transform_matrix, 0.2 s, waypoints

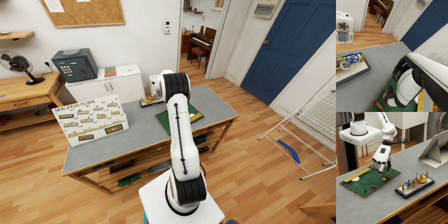R 697 -335 100, 2 0 -100, 26 -97 0, 27, tips 23 33 154, 23 100 157, 8 62 105, -14 57 93, -30 55 84. Camera 11 114 783, 60 -36 -72, -52 -86 0
matrix: 0.965 0.260 0.017 0.697 0.260 -0.966 0.002 -0.335 0.016 0.003 -1.000 0.100; gripper: 0.027; thumb: 0.023 0.033 0.154; index: 0.023 0.100 0.157; middle: 0.008 0.062 0.105; ring: -0.014 0.057 0.093; little: -0.030 0.055 0.084

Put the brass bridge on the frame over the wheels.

matrix: 0.999 -0.055 0.000 0.663 -0.055 -0.998 -0.007 -0.342 0.001 0.007 -1.000 0.093; gripper: 0.026; middle: 0.008 0.062 0.106; ring: -0.014 0.057 0.094
